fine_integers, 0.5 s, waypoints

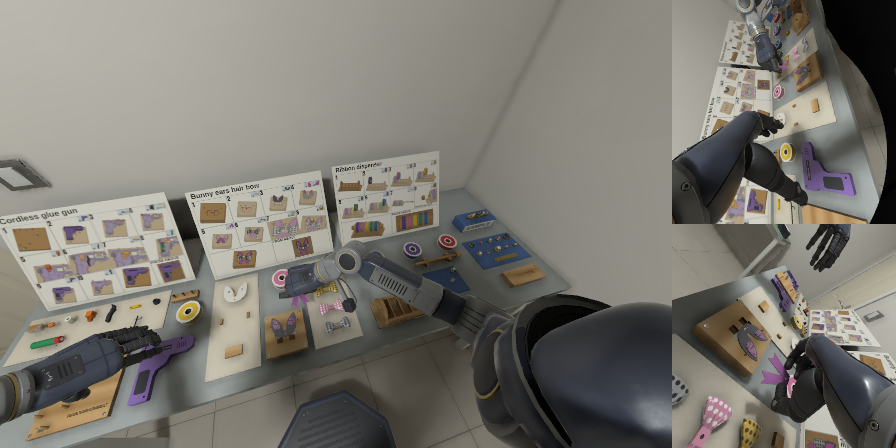R 433 7 66, 28 18 -94, -7 98 16, 12, tips 17 28 107, 17 65 108, 6 44 67, -10 42 60, -21 40 54. L 308 353 180, 27 17 -95, -43 90 4, 96, tips 15 12 123, 21 -106 124, 4 -106 125, -13 -107 122, -28 -104 102. Base. Camera 108 -21 688, 66 -18 -73, -26 -96 0
43304,680,6649,-626,28440,2476,1189,1727,2752,10652,1747,6516,10780,608,4365,6696,-1016,4155,5976,-2116,4021,5428,30847,35276,17967,-6232,27637,1570,9600,1503,1200,12308,2109,-10566,12423,399,-10619,12530,-1253,-10690,12154,-2813,-10437,10222,0,0,0

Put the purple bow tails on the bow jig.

34539,5776,5049,-1461,33333,295,0,1723,2984,10527,1753,6120,10616,606,4366,6686,-1055,4190,5929,-2075,4017,5431,30945,35342,17919,-6345,27615,1546,9600,1502,1195,12310,2112,-10563,12425,399,-10616,12531,-1257,-10692,12153,-2816,-10435,10223,55,22,-4
